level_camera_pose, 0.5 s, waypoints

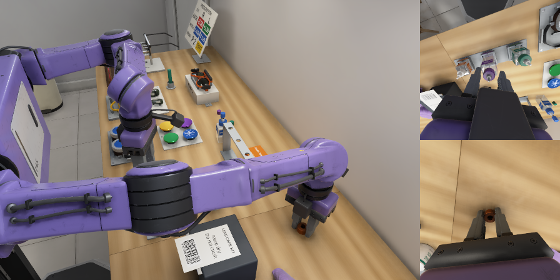R 210 611 454, 0 100 0, 72 0 -69, 25. L -162 511 558, 0 100 0, 16 0 99, 40. Base. Camera 626, -1 61 79, 100 1 0
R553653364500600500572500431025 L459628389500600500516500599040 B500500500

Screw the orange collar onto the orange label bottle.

R552649364500600500576500435000 L459628389500600499411500545040
